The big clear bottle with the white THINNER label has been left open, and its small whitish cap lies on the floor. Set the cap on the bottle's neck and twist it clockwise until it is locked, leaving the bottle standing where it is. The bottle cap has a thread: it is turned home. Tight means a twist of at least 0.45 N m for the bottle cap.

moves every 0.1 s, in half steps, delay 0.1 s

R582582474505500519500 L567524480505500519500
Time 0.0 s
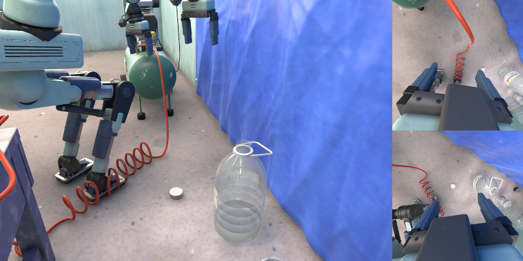C528 R502556504508600498580492441094e471449480 L439583577508600498580492441094e405469556

R580592475 L565536479
R580594475e494520500 L566538481e499516503
R580610475e494534502 L566554481e500532504
R580626475e495546504 L566570481e500544506
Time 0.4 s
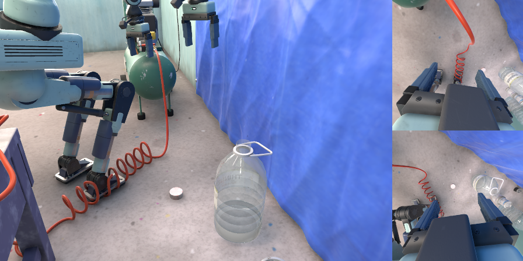C528 R503559504508600497580492441094e472450481 L439586577508600497581492441094e406470556

R580630475e497548503 L566572481e500546506
R580624475e496542501 L566564481e500538504
R580612473e496528501 L565552479
hold
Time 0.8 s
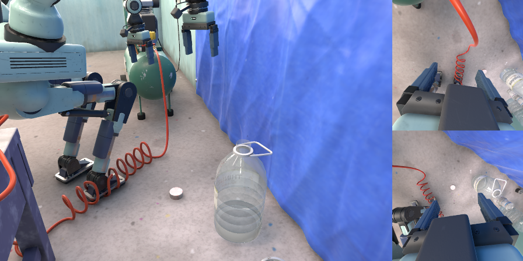C528 R503566505509600497580491441094e472458482 L439594577509600497580491441094e406478557

hold
hold
hold
R574606469506498521484
R565628464
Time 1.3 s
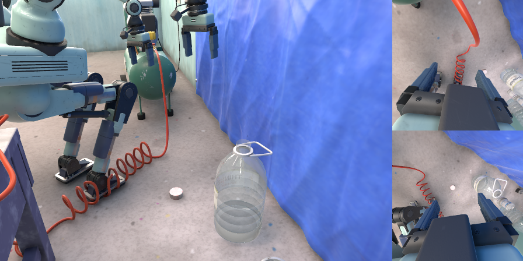C528 R502567504509600497580491441094e472459482 L439595577509600497580491441094e406479557

R553658455507496523500
R543680451509494522500
R533698446509494524500
R526710445507492523500
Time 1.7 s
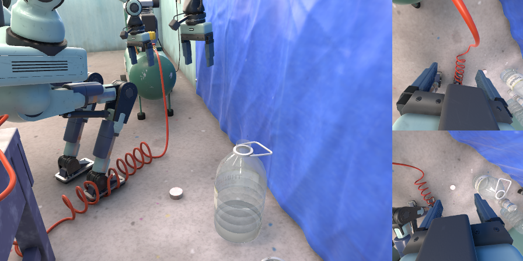C528 R500576502508600497582492443078e475463483 L439595577509600497580491441094e406479557

R521716444507492523500
R517718446507492523500
R514718447508492525500
R510718449509492524500
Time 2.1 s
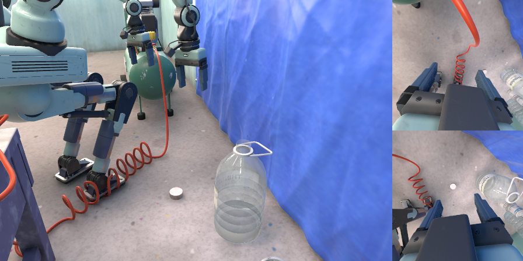C528 R495595497507600498584493446078e483475485 L439595577509600497580491441094e406479557

R509718451509492522500
R505718453509492522500
R502718456507494523500
R498718458507494523500
